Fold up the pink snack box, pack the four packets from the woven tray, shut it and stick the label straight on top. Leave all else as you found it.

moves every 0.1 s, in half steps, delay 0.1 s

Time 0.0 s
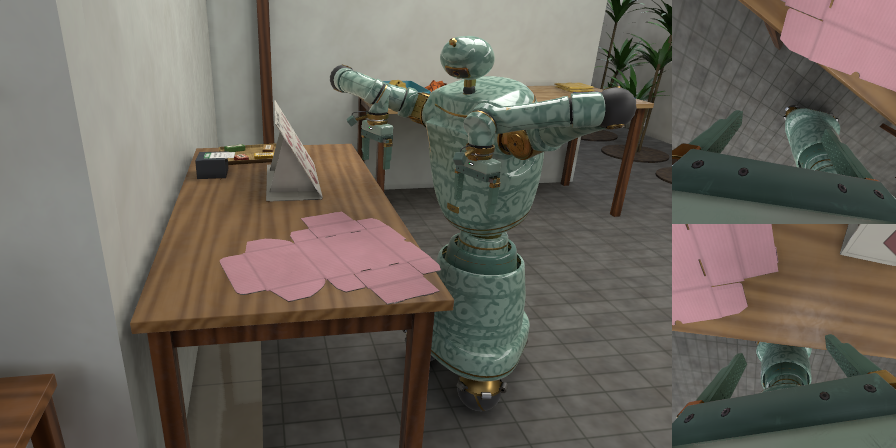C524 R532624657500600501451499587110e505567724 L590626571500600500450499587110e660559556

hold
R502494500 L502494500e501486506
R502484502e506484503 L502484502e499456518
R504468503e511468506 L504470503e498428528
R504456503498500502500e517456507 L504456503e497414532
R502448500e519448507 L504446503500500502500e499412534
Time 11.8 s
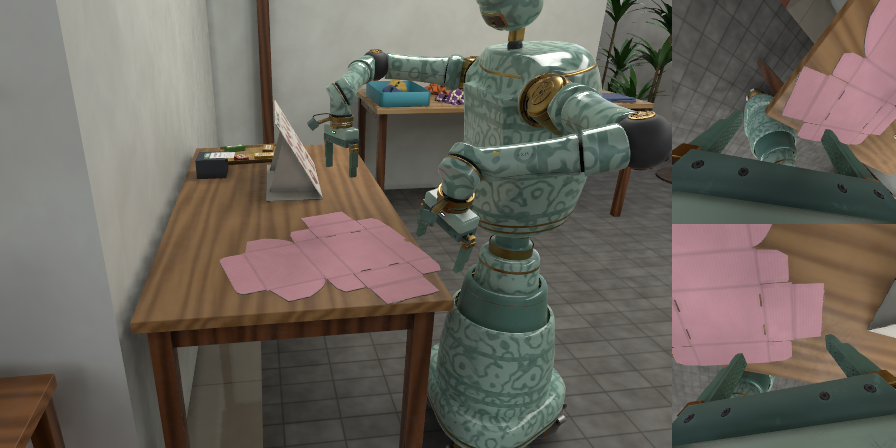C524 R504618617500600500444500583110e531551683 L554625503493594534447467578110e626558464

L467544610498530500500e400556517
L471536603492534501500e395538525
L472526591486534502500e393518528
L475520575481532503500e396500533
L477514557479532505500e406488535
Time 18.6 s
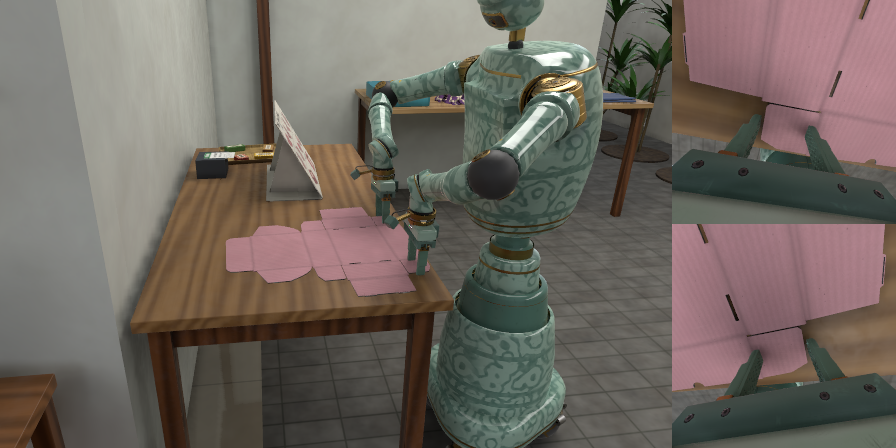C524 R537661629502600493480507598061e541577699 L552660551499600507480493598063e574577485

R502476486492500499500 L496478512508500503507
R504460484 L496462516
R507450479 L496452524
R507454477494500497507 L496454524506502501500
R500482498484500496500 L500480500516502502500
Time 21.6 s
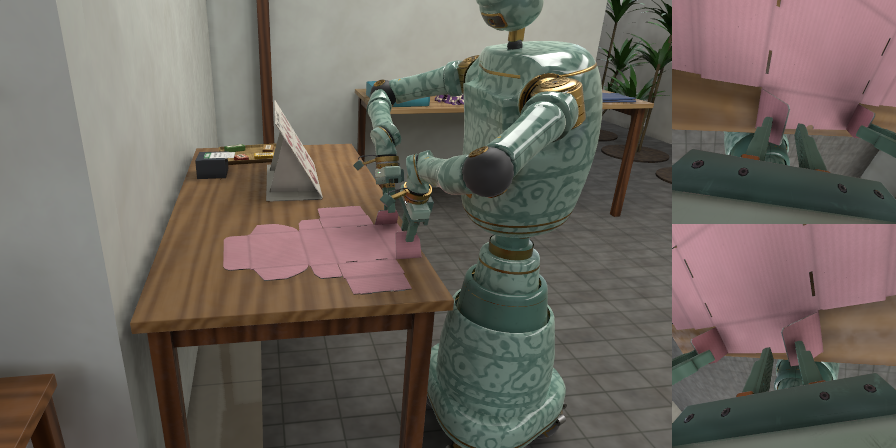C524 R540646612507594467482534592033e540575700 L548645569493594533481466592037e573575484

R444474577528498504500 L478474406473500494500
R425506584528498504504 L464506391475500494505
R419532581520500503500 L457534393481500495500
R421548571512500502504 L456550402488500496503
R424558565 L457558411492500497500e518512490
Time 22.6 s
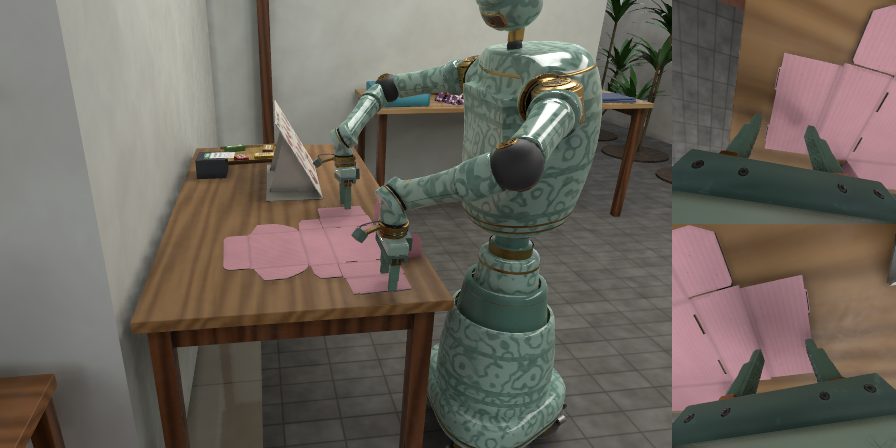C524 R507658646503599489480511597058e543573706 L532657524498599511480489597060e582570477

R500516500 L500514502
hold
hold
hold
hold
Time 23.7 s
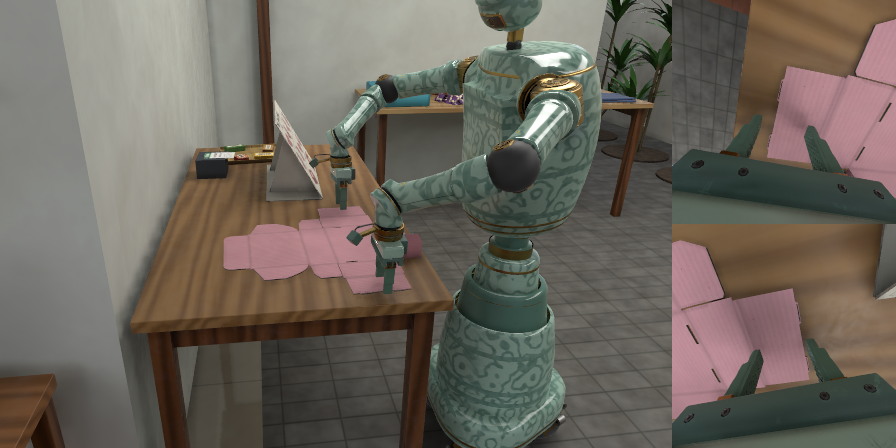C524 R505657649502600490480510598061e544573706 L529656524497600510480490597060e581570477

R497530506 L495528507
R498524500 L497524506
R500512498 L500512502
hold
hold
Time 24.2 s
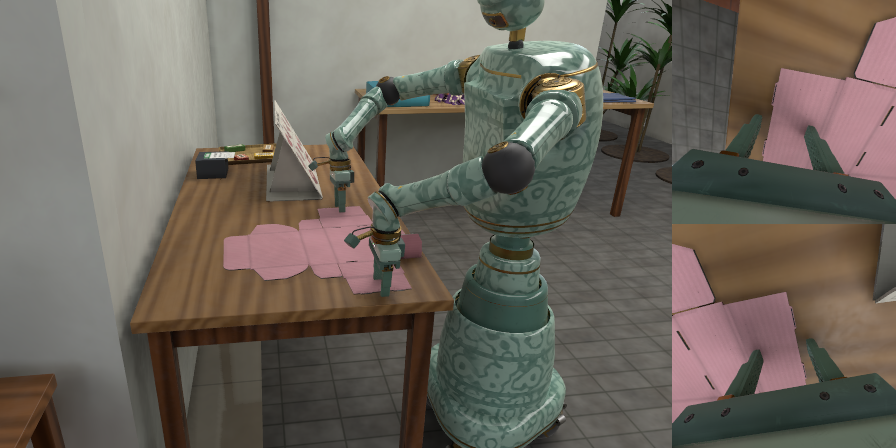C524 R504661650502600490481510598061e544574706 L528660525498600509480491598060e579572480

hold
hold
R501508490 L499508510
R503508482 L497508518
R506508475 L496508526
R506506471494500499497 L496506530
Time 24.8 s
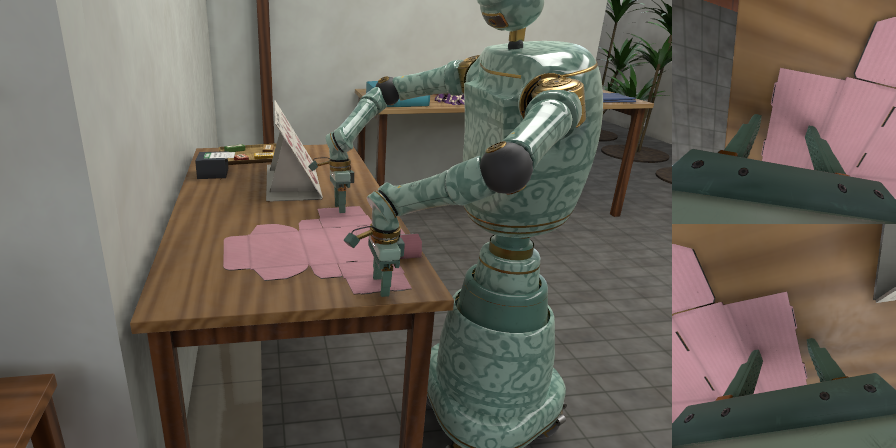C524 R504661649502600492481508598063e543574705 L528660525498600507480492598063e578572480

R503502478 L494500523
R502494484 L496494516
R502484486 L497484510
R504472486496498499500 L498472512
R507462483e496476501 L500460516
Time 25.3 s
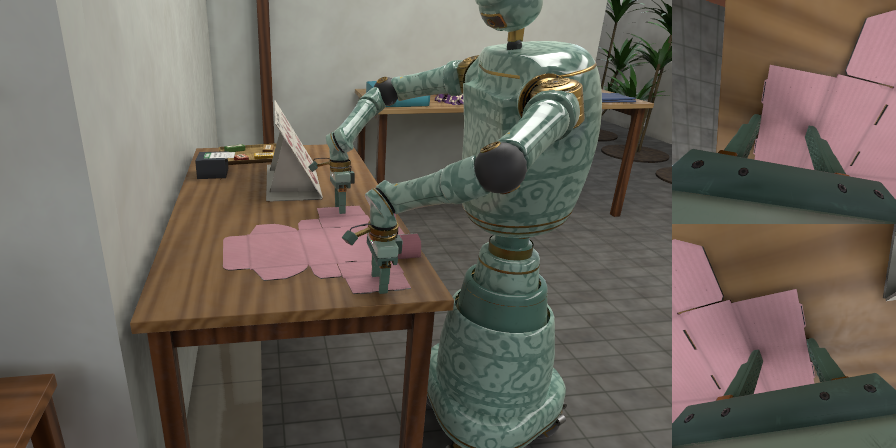C524 R504660647502600492482509598062e542574704 L527659528499600508480492598063e576572481

R507456477 L499454522
R506454471 L496454530
R509458465 L493458533
R510474459 L492474539
R510490457 L492490543
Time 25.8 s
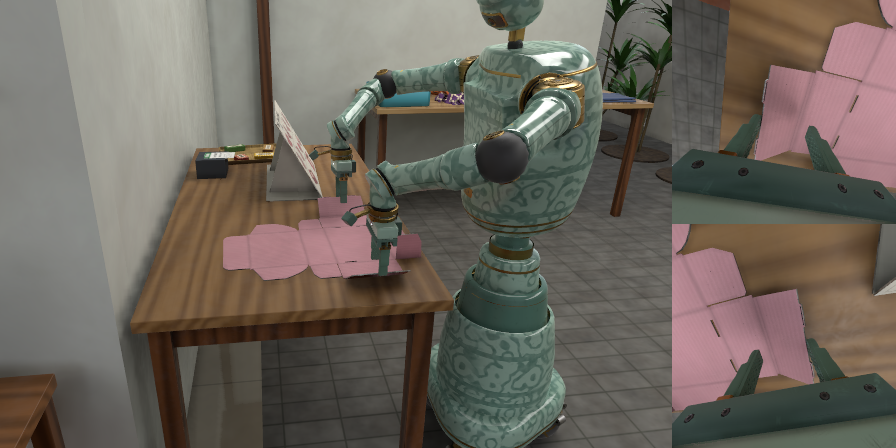C524 R505649643502600492481508598062e541568704 L527648532498600508480492598062e575567481

R511502453 L493500547
R510508457 L494508544
R498508502 L498508498
R487492547 L506492448
R464486549 L487484439
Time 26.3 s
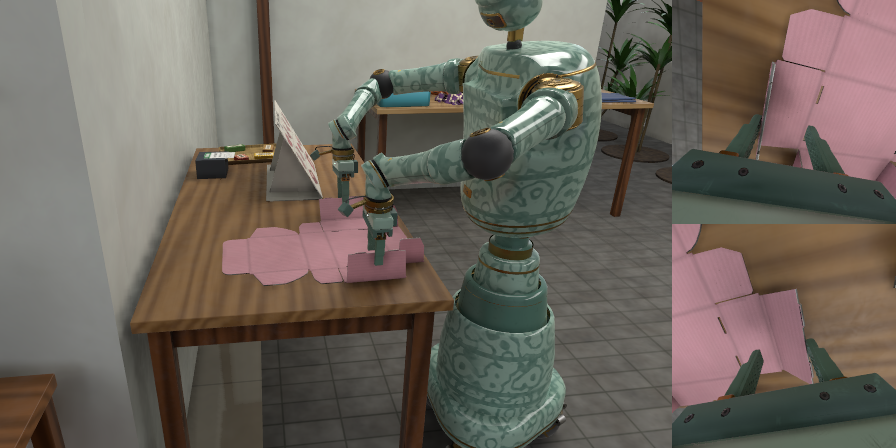C524 R506648637502600491481509598060e539568701 L525647538499600509480491598060e572567484

R438486521 L452486456
R412492481 L412492483
R404498451 L394498506
R425524432500500500500 L404522532
R452552426 L428552550e438534580
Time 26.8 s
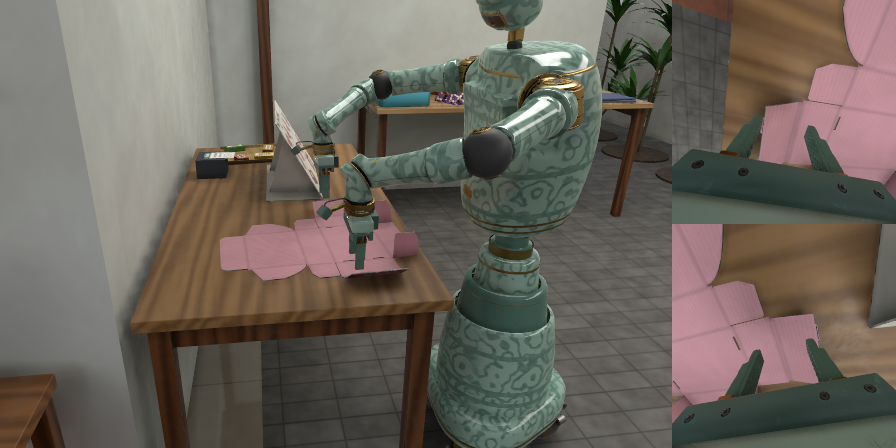C524 R489645639503599490481510598060e536568694 L510644529498599510481490598060e569567487

R476568434 L452568553e453540574
R488566446 L469564546
R497550467 L486550528
R500532486 L496532514
R500516498 L499516504
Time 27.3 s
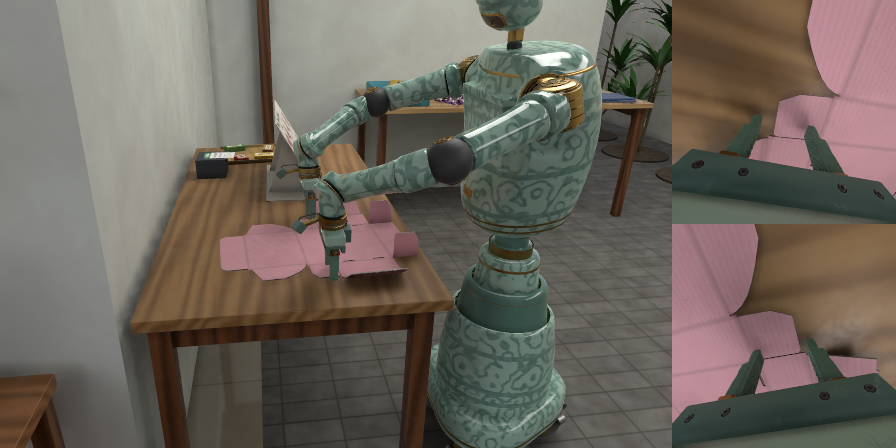C524 R482660624503599490481510598060e532579673 L498659540499599510481490598060e558576504

hold
R502510498
hold
hold
R495510491 L497508510
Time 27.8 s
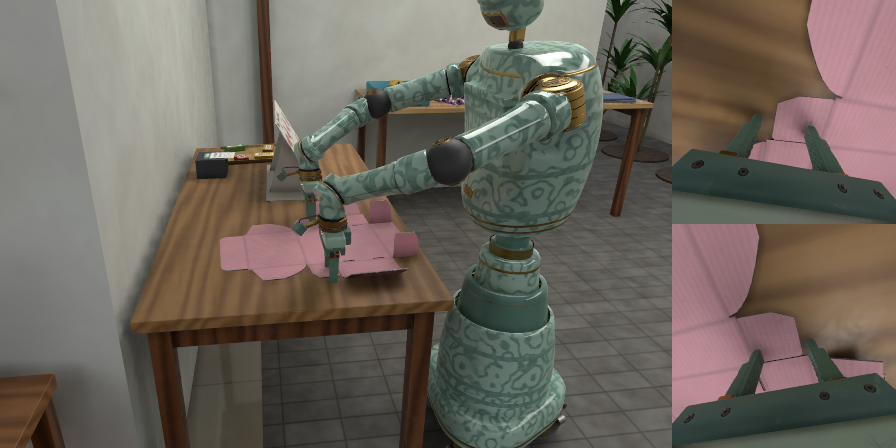C524 R482661624502600491481509598060e532579672 L498660540498600509481491598061e557577505

R490510482496496497500 L493508517504498501500
R483510475496494499500 L491508523504496501500
R481508475 L488508525
R487502482 L488508527504498501500
R494494489496496499500 L488506525
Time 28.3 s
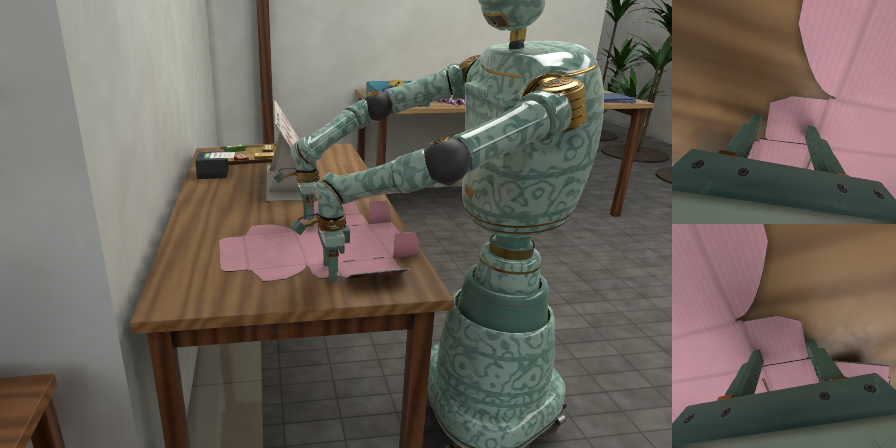C524 R480661621503600492480509598061e532580666 L497660542498600508479492597062e556577507

R497478491 L491500521506500503500
R502464488 L493490519508502503507
R505452479e492468511 L497476518
R508452475494498499500 L499462518
R504478499484500498500 L496452524504500501500
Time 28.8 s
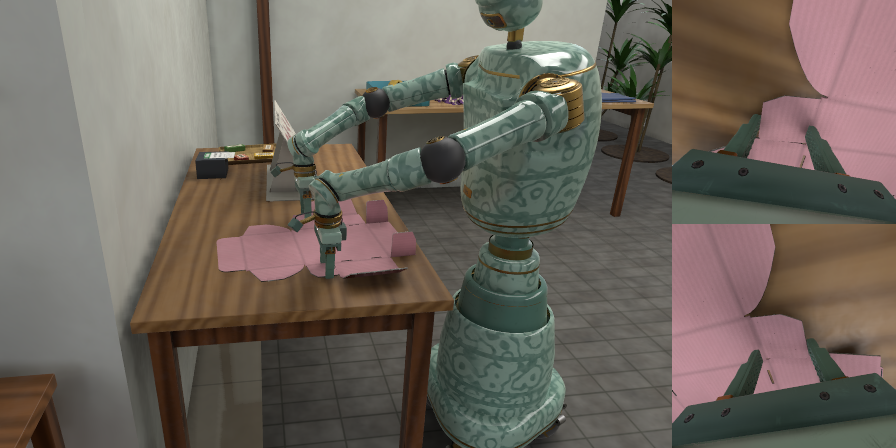C524 R478655620503600492479509597063e531576667 L495658544498600508478491597063e555576508

R496514526475500494500 L496454524506500501500
R495538534467500493500 L502480502514500502500
R497540520465500493500 L511512469522500503500
R503524490477500494500 L514534462531500507500
R509504469490500499500 L507538479535500507500
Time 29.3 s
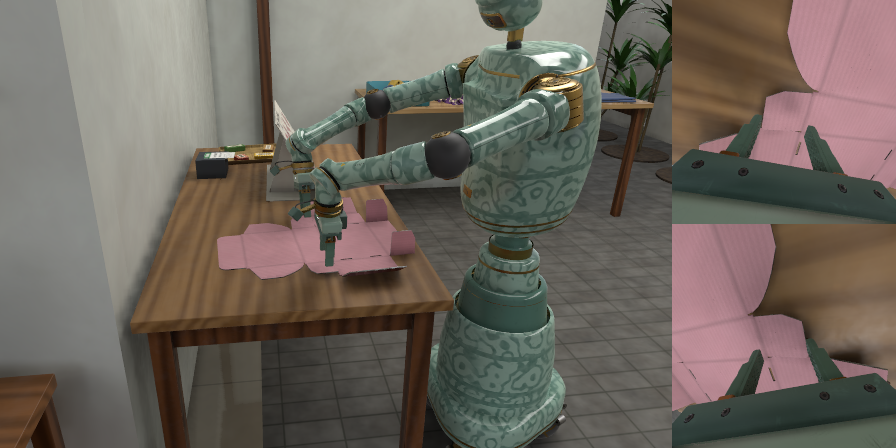C524 R478657624507595471479530593060e533581675 L495652545496598517478482596060e558574503

R510476461 L499526506523500506500
R510458463500500500480 L494506529
R510448463 L492478541
R509456465500500500460 L490458539500500500480e484474510
R503476490500500500466 L492448539e483466508
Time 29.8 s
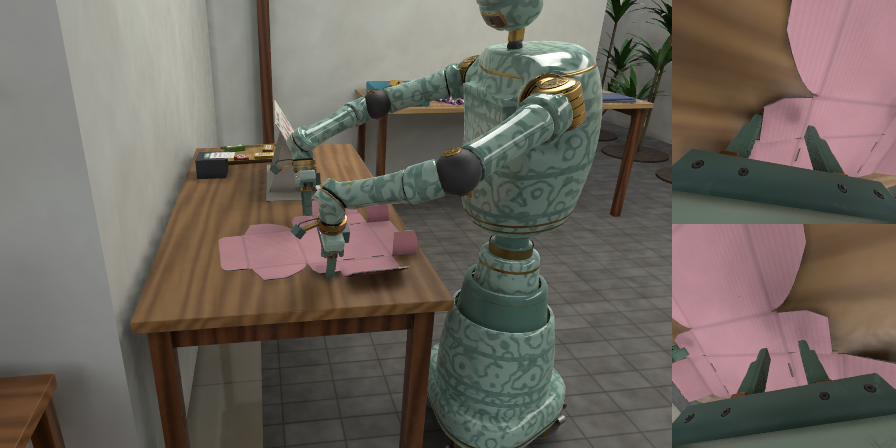C524 R480651615508594467479534592040e532579673 L495655547492594533479466592060e561580500

R497500518500500500487 L493454535500500500460
R494508525 L499478510500500500466
L505500482
L507508477
hold
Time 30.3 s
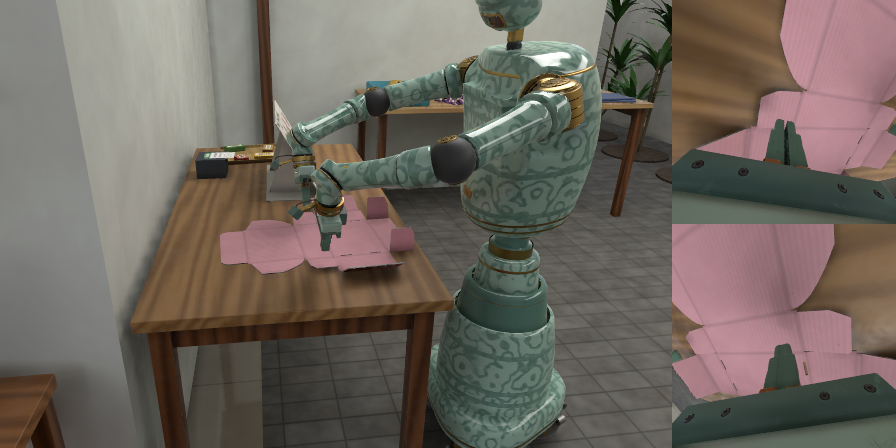C524 R479649616508594467479534592000e532578675 L494648551492594533479466592003e559575500

hold
L502498502500500500495
hold
R504498499 L500500498
R518500501500504500500
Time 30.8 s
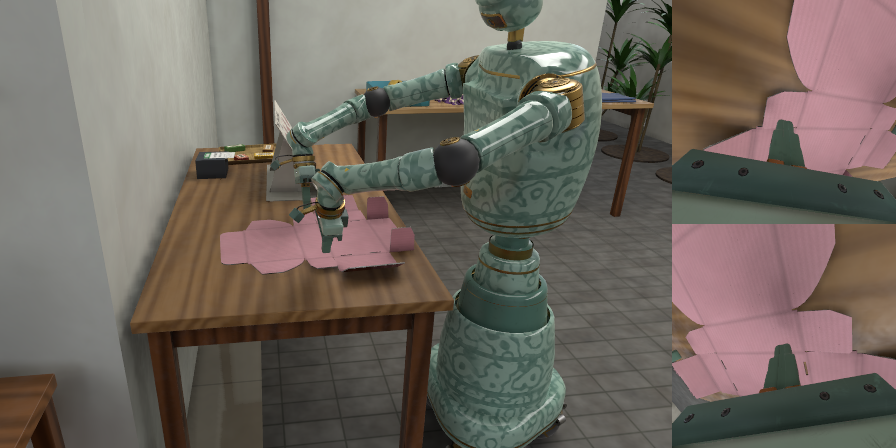C524 R479649616508594467479534592000e532578675 L494648550492594533479466592000e560575499

R534500503500508500500e506490539 L504500501500502500500
R544498503500510500500e507488546 L516498498500510500500
R542496500500510500524e508490540 L529496498500514500524
R530494490e503494519 L521494507500512500500
R514492476500502498518e497494493 L507492523500506500524
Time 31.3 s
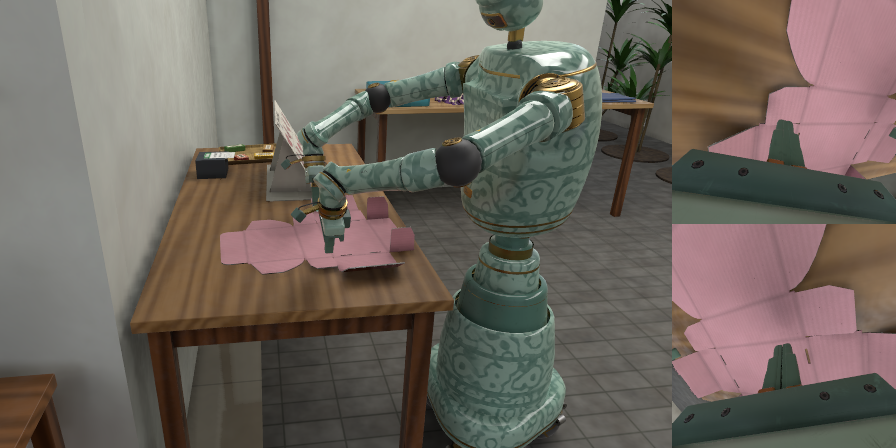C524 R487649616505594467485534593014e533576683 L497648549494594534484466593008e561575498

R508492457 L495490546
R508490445 L492492555
R506492458 L494492540
L498496516
hold
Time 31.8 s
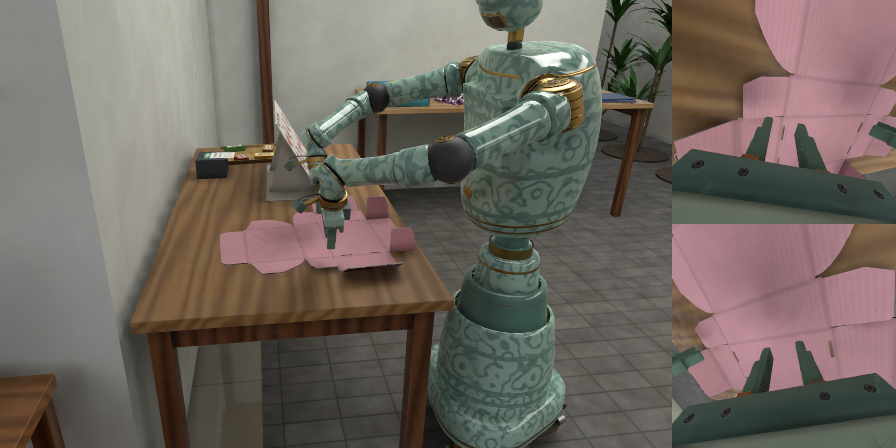C524 R490647606506594467486534593032e532575678 L497646559495594534486466593032e558575503

hold
hold
hold
R502498500
L502498500
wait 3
R506510475 L498510524
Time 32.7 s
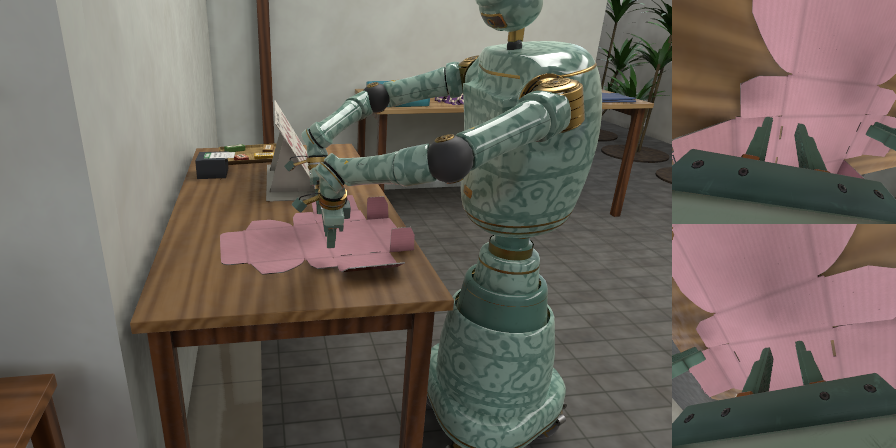C524 R490647606506594467486534593032e532575678 L497646559495594534486466593032e557575503

R509522451498500502500 L495524550
R510540447 L494542554
R506548458 L494548544
R506540475 L498540526
R504522488 L500522512
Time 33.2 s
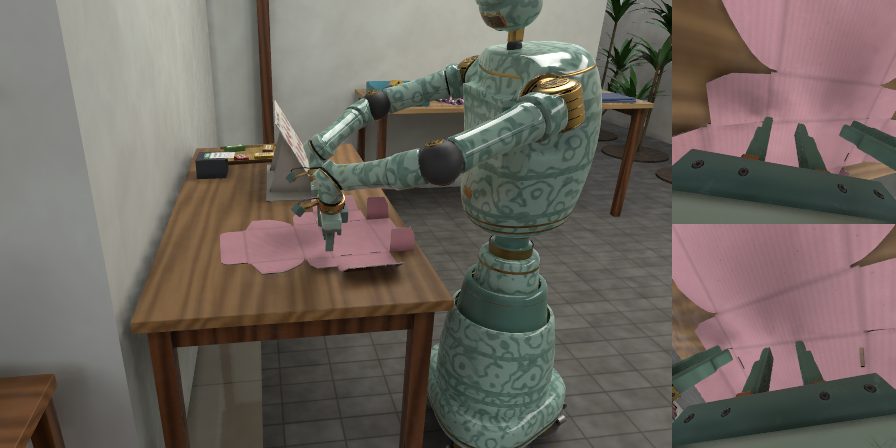C524 R491655597505594466486535593032e532580669 L495654569495594534486466593032e554580511

R500508498 L502508502
R500496502 L502496498
R499466518 L503466482
R497436536 L505438464
R492428555502500500500 L508428447
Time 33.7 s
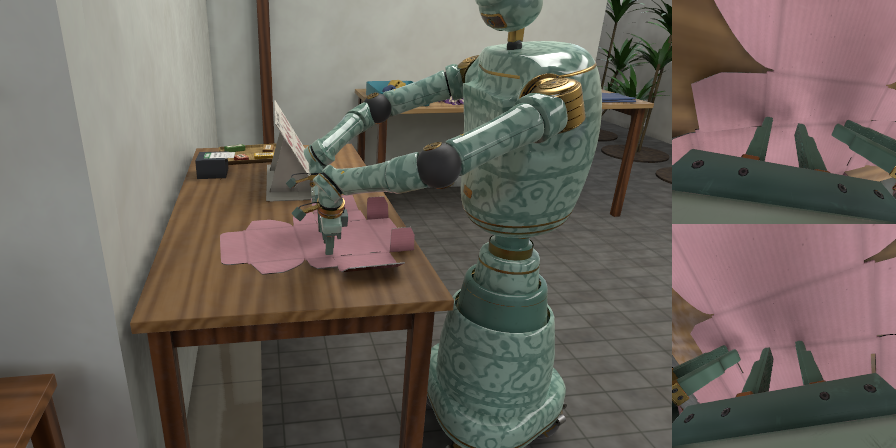C524 R491655596505594466486535593032e532581669 L495654569495594534486466593032e555580512

R494436566504498501504e499454559 L513438437496502499506e518454446
R511444560512484504500 L517444456490516502500
R531448547517468509508 L520448485481532505510
R554466534518452513500 L528466516483548508500
R565482528514442514508 L531484533486558510511
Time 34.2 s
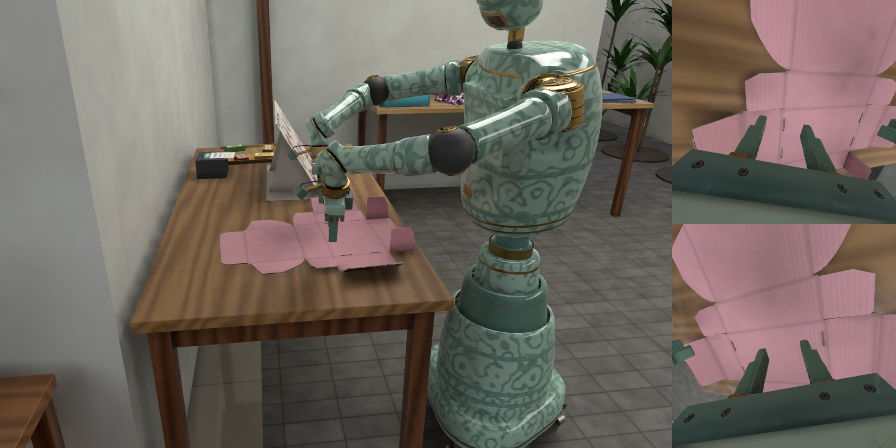C524 R493639610505596473475528593045e532569682 L499638558496596528497472596048e557569501

R571492523512436514500 L533494539488564510500
R571494523512434514508 L532494541490564513510
R573496523512434514500 L532496541490564513500
R576498521510434512507 L532500543490564511512
R579502516511434510500 L529508547492564511500
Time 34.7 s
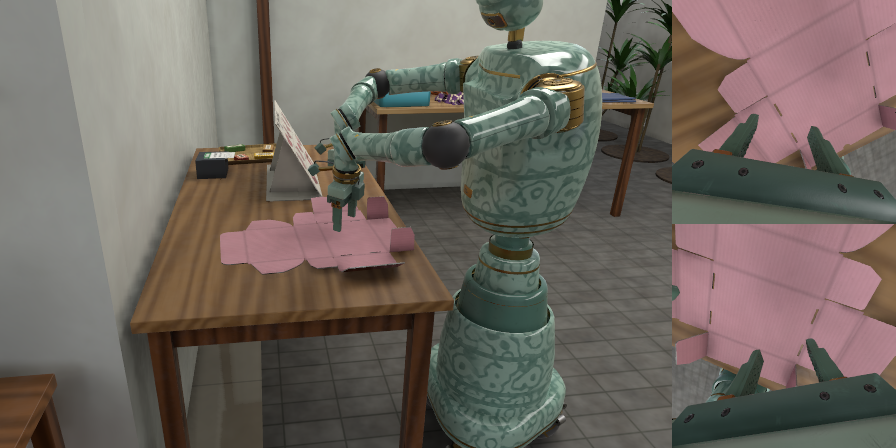C524 R510636616503599486427511567061e534566690 L507636568498598518551485584069e555568505

R581506512509434507507 L529522553498564514514
R586508509509434505500 L523544562504562515500
R586510509510434503507 L522562572508562513514
R586512509510434503500 L519572574510562514500
R578510508508440503500 L520572570512558514500
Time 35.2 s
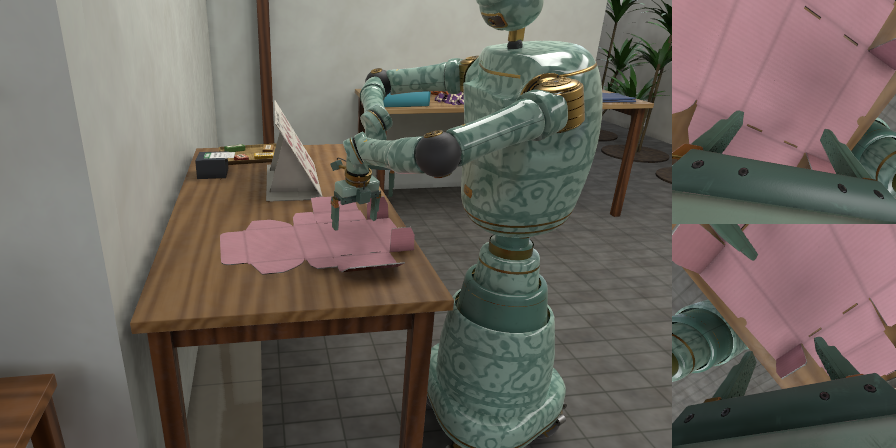C524 R532638620501600496401502514081e535567693 L514645582497598519590495542109e553576512

R552506506506462503500 L513560546509536509500
L505544519503514505500
L499536504
L502532500
L500518498
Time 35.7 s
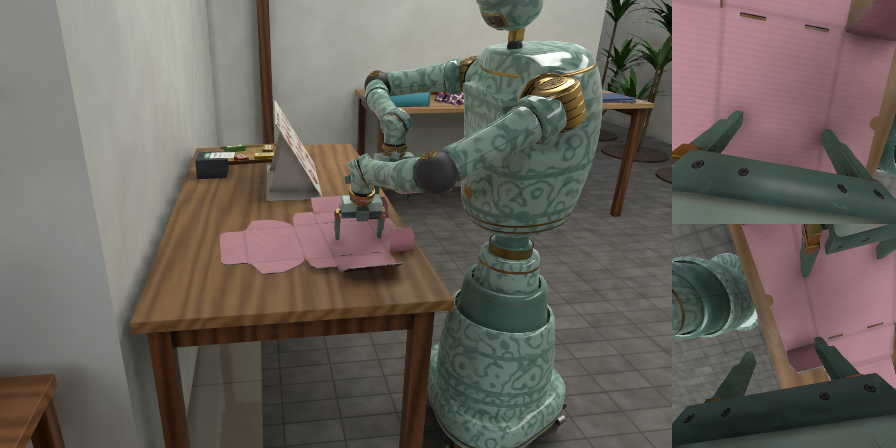C524 R542639621500600500401500485081e534568691 L516659593496597525599500515109e555588520

hold
R498500500
hold
hold
hold
hold
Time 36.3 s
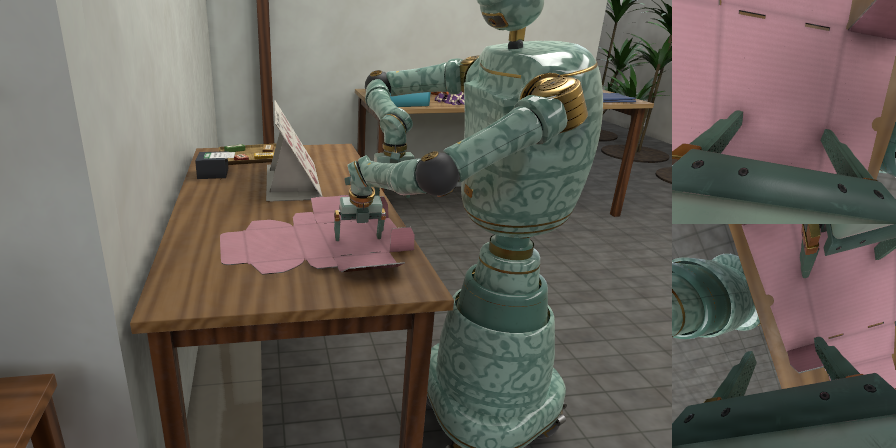C524 R543639621500600500401500486081e534568691 L516659593497597526599500515109e555588520

R496500499
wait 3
L500520498
L500522498
hold
hold
R475484502498518498496 L505518493500500502500
R449470504494536497489 L513516484500502502500
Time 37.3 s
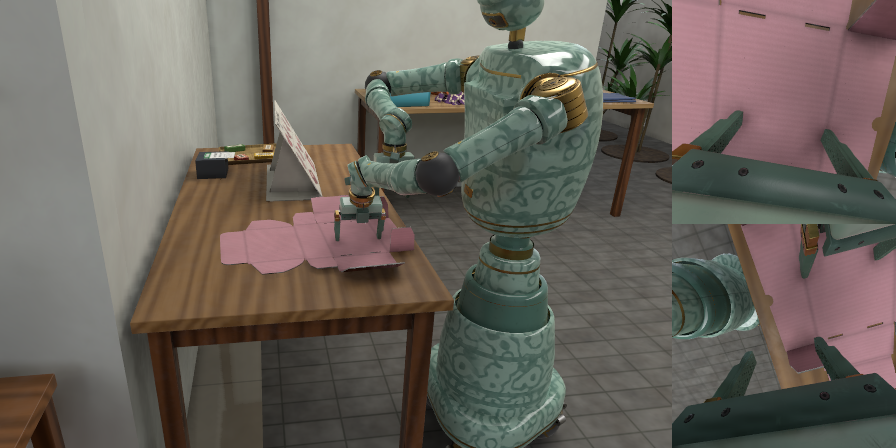C524 R542639621500600500401500487081e534568691 L516659593496597526599500515109e555588520

R428472507493552495500 L525516467498506502500
R422486509493560495493 L538516451498510502500
R418494508493564495500 L538516447498512502500
R416498508493564495497 L533516454498510502500
R416504508495564495500 L521516471e509496479
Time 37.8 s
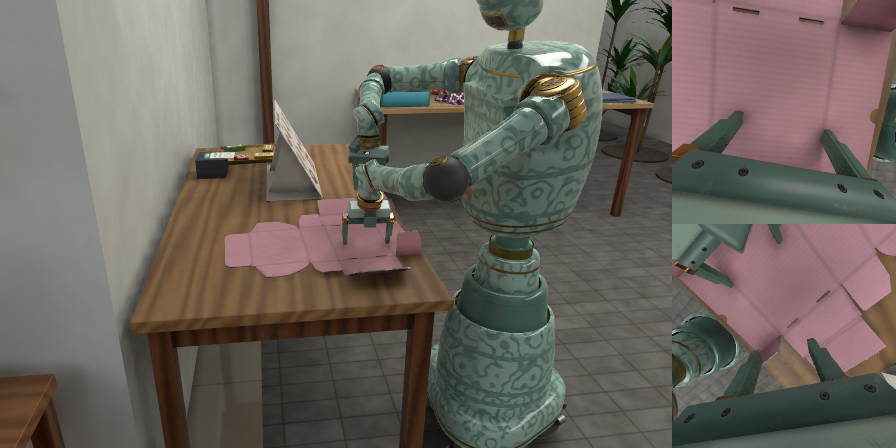C524 R523635623503600493407505536060e536564696 L522659585498596528600500509108e559588511

R420512504497564495500 Le503498492
R423520503499564496500
R427528501501564496500 L505516491
R427532499501564494500
R427534499501564494500
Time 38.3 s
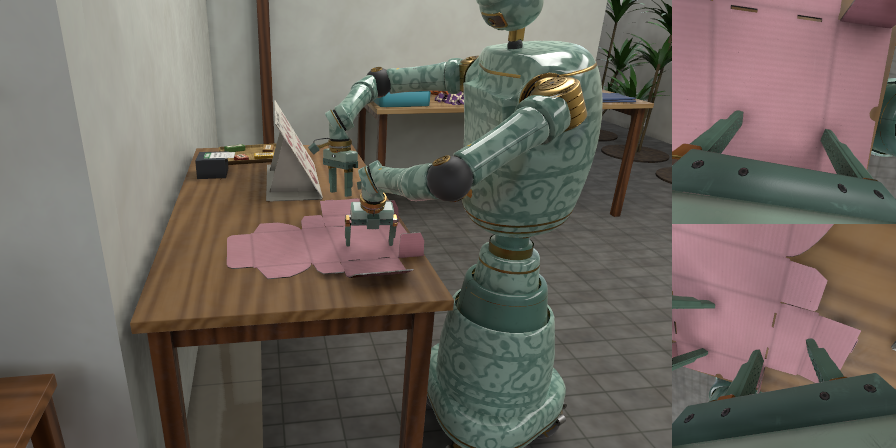C524 R502639624502599490443510581061e535565693 L524659583498596527600500508109e560587508

R427534499501564494500
R436532498501560494500
R458520500500538498500
hold
hold
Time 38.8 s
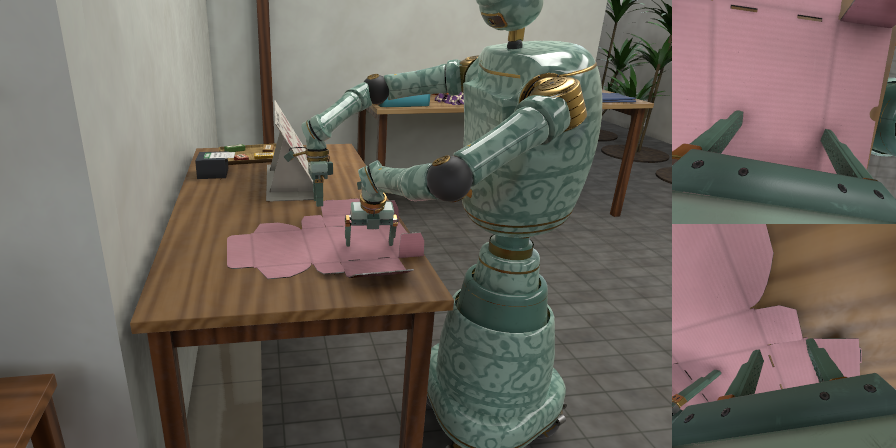C524 R487646625502599489486511598061e532570683 L524659583498596527600500508109e560587508

hold
hold
hold
R503500496
hold
hold
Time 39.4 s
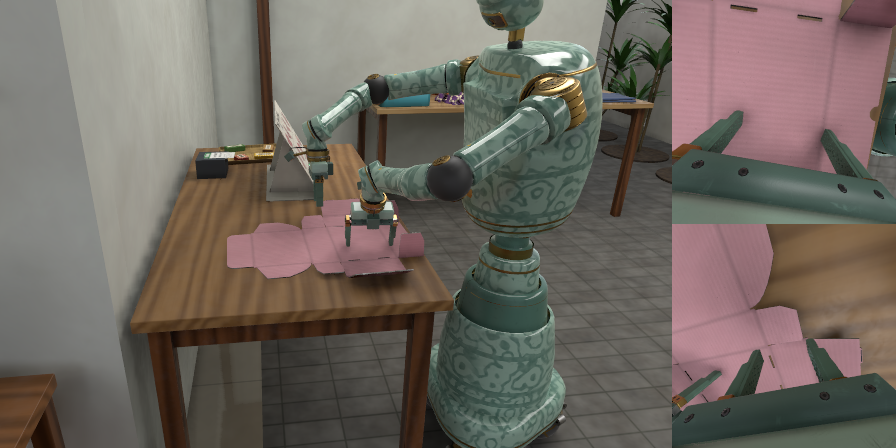C524 R487646624501599489485511598061e532570683 L524659583498596527600500508109e560587508

hold
L508516485496504501500
L513516478496508501500
L516516474498512502500
L516516474498512502500
L513516480
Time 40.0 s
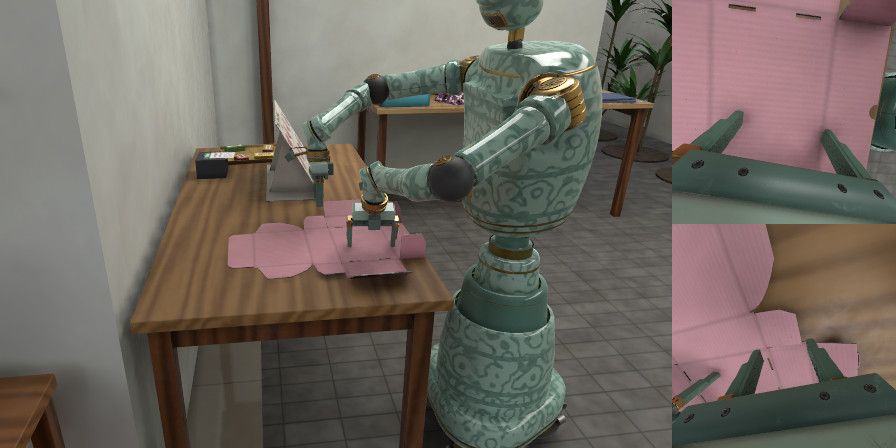C524 R487646625501599489485511598061e532570683 L525659581499596527600500504109e560586506

L508510485
L504478488496500501500
L496442487496492499492
L477432476497470495500
L465452462493450491491
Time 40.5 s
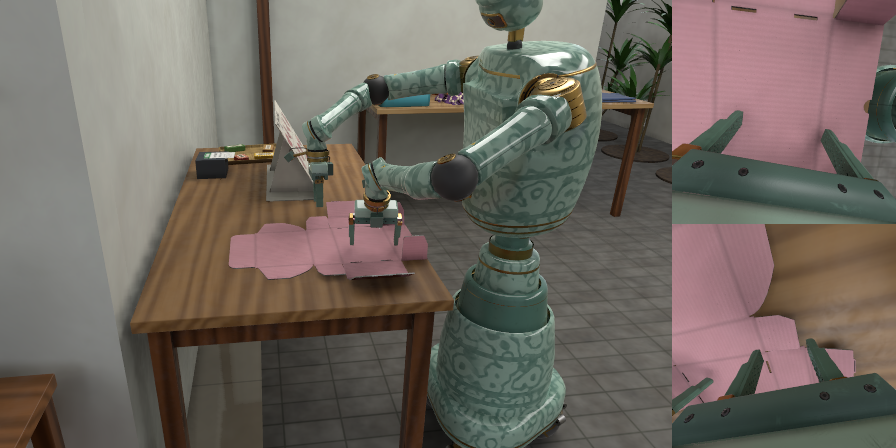C524 R487646624501599489485511598061e532570683 L526654578500597526600499504101e561583503

L456472455494438489500
L454478453494434489491
L456480453494434487500
L456480453494434487492
L458484453494436489500
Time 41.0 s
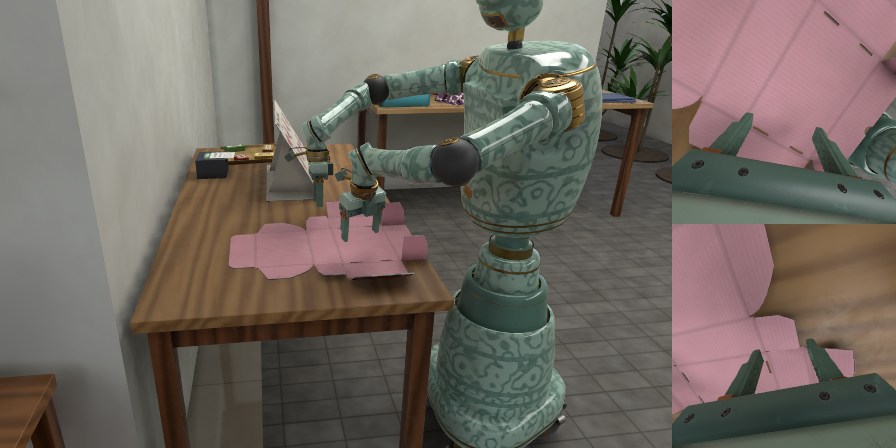C524 R487646624501599489485511598061e532570683 L516645567497598520584492554083e559575500

L459486451494436489493
L463494450496434489500
R500504500 L467506449495434491496
R500522500502500498500 L472520445495434491500
R500540500 L476530444497436491496
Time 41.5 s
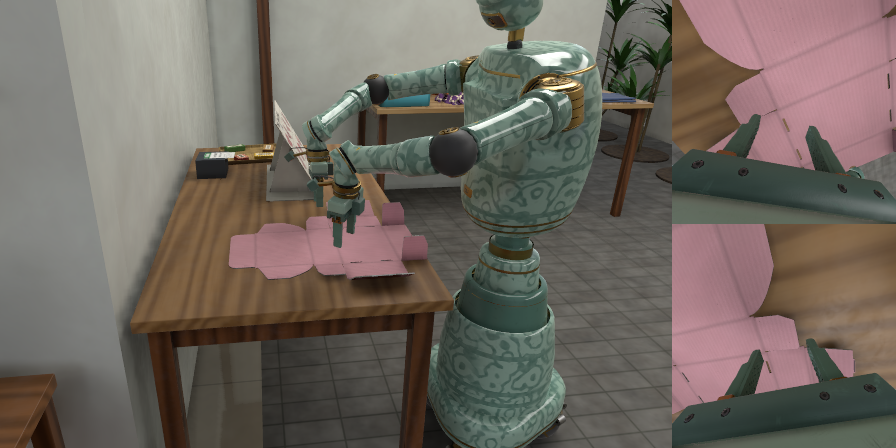C524 R487646624501599489485511598061e532570683 L505643554498599514538488592064e558570500

R502532502 L478536442497434491500e502504498
L482534445497438493500
R502500500 L489520464497462495500
L498508486498486500500
hold
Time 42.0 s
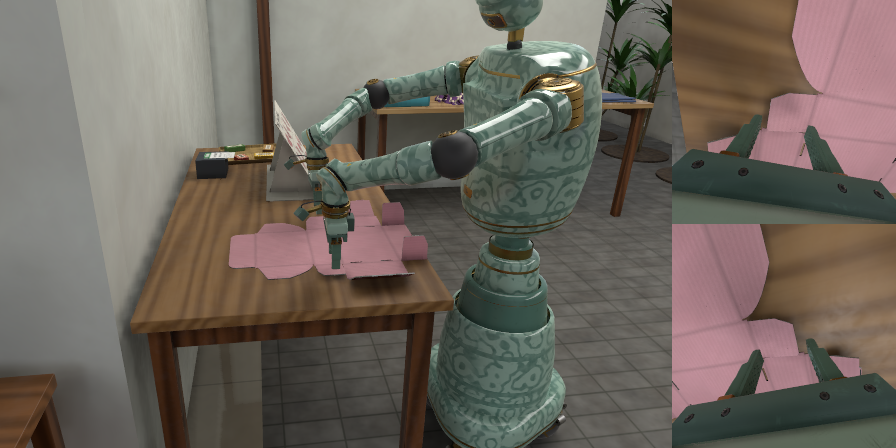C524 R487652625502599490485510598061e532573681 L500651541499599510486490598060e559572500

hold
hold
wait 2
R500498502
hold
hold
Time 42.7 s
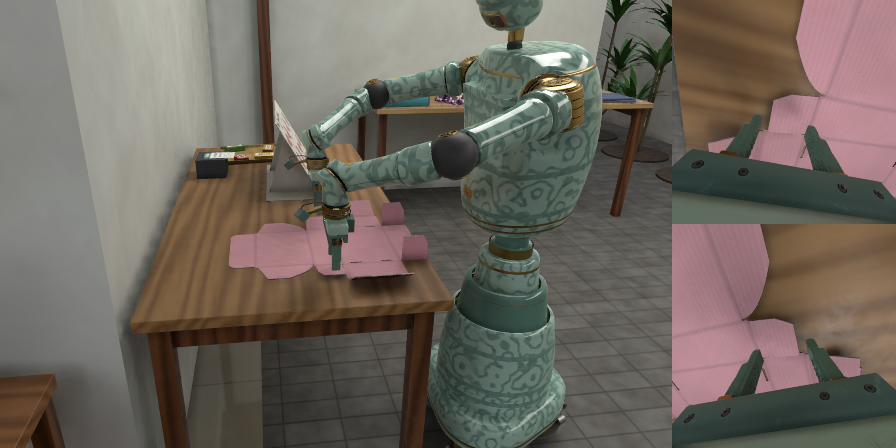C524 R487652624502599490485510598061e532573681 L500651540498599510485490598060e559572500

R502498500
hold
R502502500 L500504500
R500524498 L500524500
R499546494 L502546500500500498500
R499546494 L502546500
R501530496 L500530502
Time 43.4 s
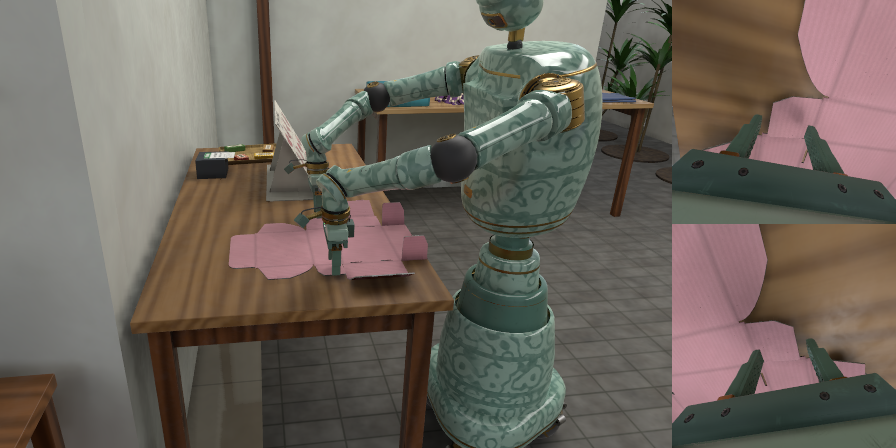C524 R487657624502599490485510598061e532576679 L500656540499599510485490598060e559575501

R502512500 L500512502
R502504502500500502500
R500502500
L502504500502500500500
hold
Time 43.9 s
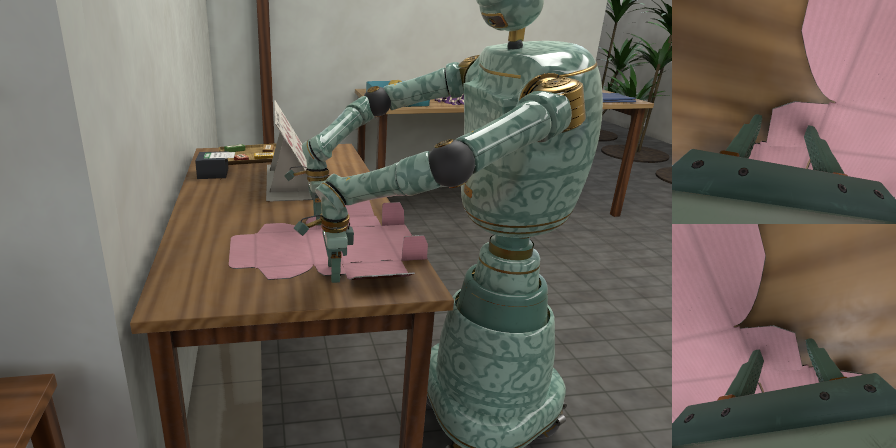C524 R487661624501599490485510598060e533578677 L500659540499600510485490598060e558577503

hold
R501502492e497496493 L501504508
R502504484e496496487 L500506516
R503504478 L499506522
R504504476 L498504526
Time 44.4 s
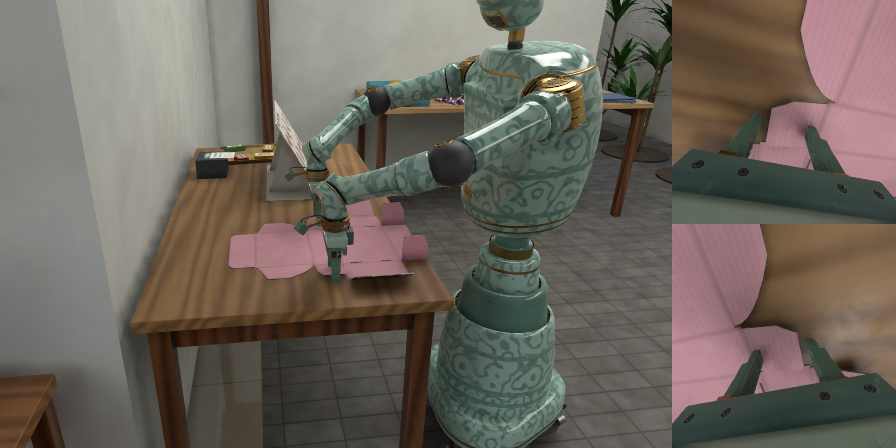C524 R487661623501600491485509598062e532577676 L499659541498600509485491598062e558577503

R503498482 L499498522
R502488488 L498490514
R501474490 L498474512
R504460486 L500460514
R505452482 L499452518
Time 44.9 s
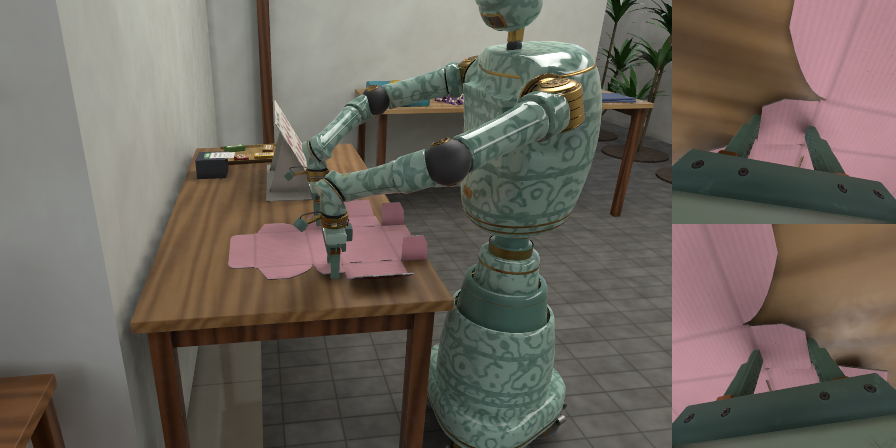C524 R487659620501600491485509599062e531576675 L499658544499600509485491598062e557576504

R505454482496500499500 L499456518504500501500
R499480508486500498500 L501480492512500502500
R495510534476500496500 L507510467522500503500
R496532538468500495500 L508534463532500505500
R497536522466500495500 L505538481536500505500
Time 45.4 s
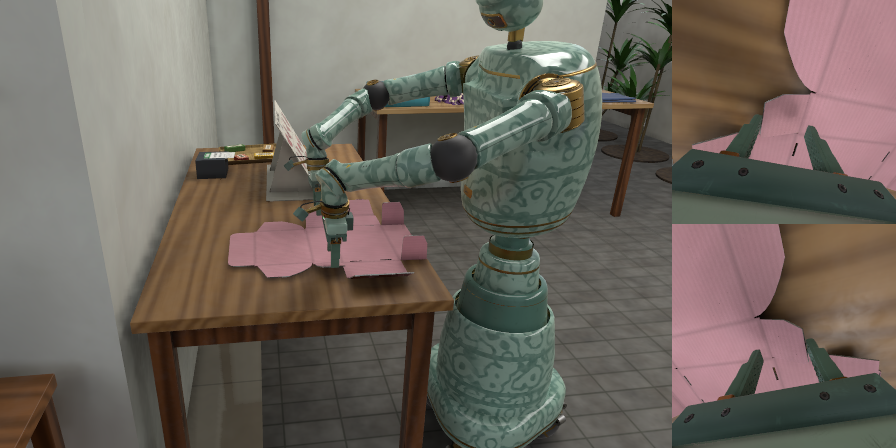C524 R487652621503598482485518597061e532574681 L499651543497598518485482597060e560574499

R501526494476500496500 L501526506524500504500
R504506472 L496506528
R508478461 L494476540e484484514
R508456463500500500480 L494456538500500500480
R509448455 L495446546
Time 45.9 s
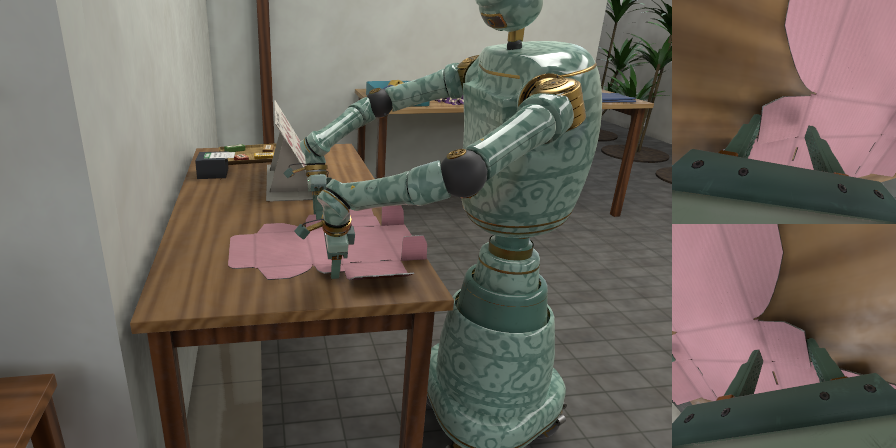C524 R487656620505594467486534593062e535580684 L499655544495594533486467593062e563579497

R509456451500500500487 L495456550502500500490
R508470447500500500500 L492470555
R511488439 L491488561
R511510437 L493510564
R511524441e494510448 L491524559
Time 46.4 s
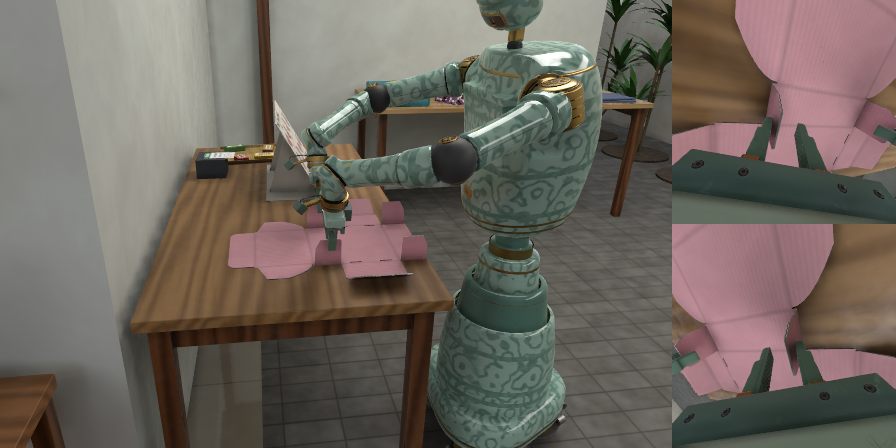C524 R490647606505594466486534593032e532576678 L497646558495594534486466593032e558575502

R509540451 L495540550
R508546463 L496548538
R505540479 L499540522
R501524490 L501522510
L499508504
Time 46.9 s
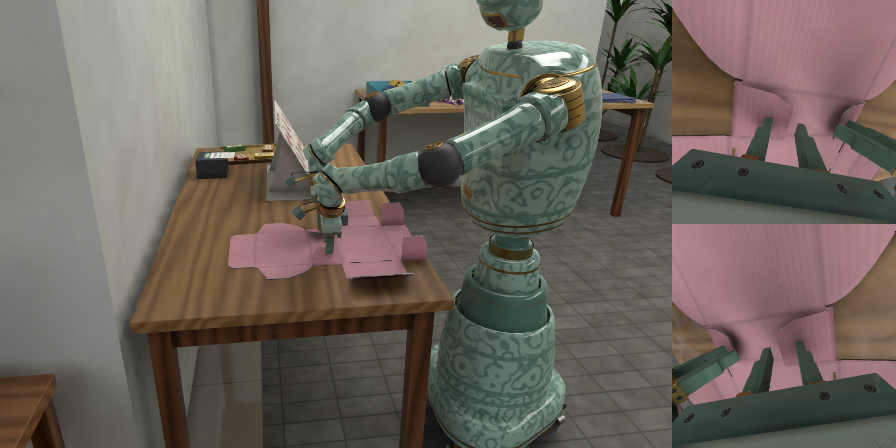C524 R491656595505594466486534593032e532581666 L495656569495594534486466593032e555581512

R502496502 L502500500
R498468516 L502472484
R495438536 L505440464
R492428555 L508428445500500500500e514452444
R496436566504498501505 L513436437496502499507
